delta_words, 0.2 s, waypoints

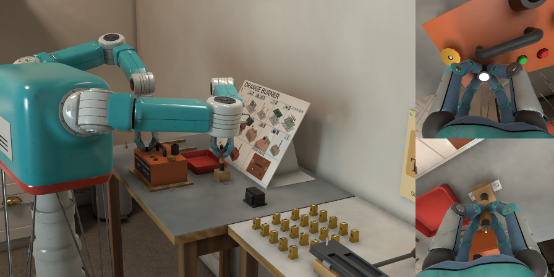R 48 544 1585, 0 100 1, -70 1 -71, 10, tips 0 -10 122, 11 0 122, 0 13 123, -12 0 122. L -201 538 1632, 3 100 0, 77 -2 -64, 16, tips 0 14 121, 15 0 121, 0 -16 122, -14 0 121. Base. Camera 638, 0 30 95, 100 0 0

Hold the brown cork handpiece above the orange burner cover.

R right 1 down 1 tipaway 0 close 10t500524482i467500471m500463469r533500472 L left 1 down 13 away 1 tipaway 0 close 15t500467470i456500451m500544451r543500451 B500500500
